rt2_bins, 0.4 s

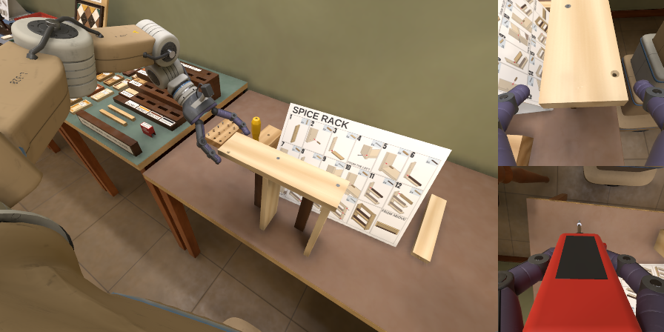R 330 -256 352, 0 0 -100, -1 100 0, 34, tips 0 -27 145, 0 24 146. L 447 312 259, -3 -80 -60, -100 5 0, 106, tips 0 61 146, 0 -61 147. Base. Camera 85 42 675, 57 35 -74, 52 -86 0

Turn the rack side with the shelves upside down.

0 128 128 128 128 128 128 216 128 128 128 128 128 128 129 127 128 128 128 128 41 128 128 128 128 128 128 128 128 128
